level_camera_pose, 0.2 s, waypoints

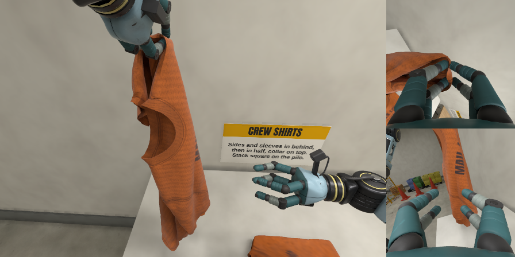R 165 338 300, -98 7 20, 21 22 95, 40, tips 19 -29 131, 19 28 131, -19 28 131, -19 -28 131. L -70 24 369, 13 39 91, 30 -89 33, 0, tips 17 4 130, 19 -11 131, -19 -8 130, -19 7 130. Base. Head 3 32. Camera 1663, 0 53 85, 100 0 0
R541584325402507520521522595040t500500500i500500500m500500500r500500500 L482506342513539591530411533000t500500500i500500500m500500500r500500500 B500500500 E500500

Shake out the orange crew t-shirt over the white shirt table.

R539592325402504521521511597040 L481503342509544589517411542000t502471478i500543464m500541466r500460466 E500501
